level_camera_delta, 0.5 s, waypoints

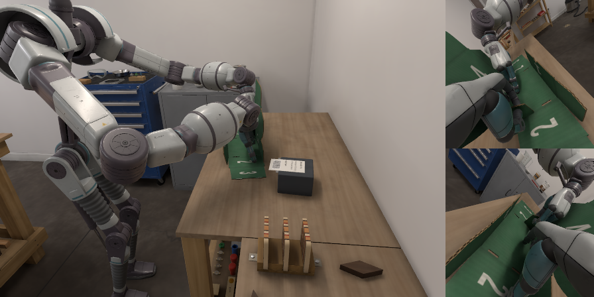R 92 542 1040, 24 97 0, -1 0 100, 87, tips 20 -16 150, 21 129 153, 9 54 93. L 90 518 1205, 9 100 0, -5 1 100, 0, tips 24 -48 131, 28 -66 134, 9 -56 78. Base. Camera 559, -3 45 89, 100 6 0

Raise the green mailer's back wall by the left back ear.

R497500498496500502483t506508502i506483504m500500500 L503523500501501502500t503485493i502515492m500501501 B500500500
